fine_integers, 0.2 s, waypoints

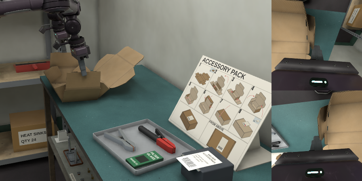R 484 -45 158, 18 -3 -98, -13 99 -6, 0. L 439 320 157, 16 7 -98, -13 99 5, 0. Base. Camera 269 -1602 660, 26 90 -35, 96 -27 1
48358,-4462,15815,-1938,29608,-678,0,43855,32048,15735,-1854,29706,946,0,0,0,0

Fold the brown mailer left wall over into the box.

48373,-4299,15734,-1938,29585,-650,0,43869,31983,15617,-1835,29812,1043,44,26,54,0
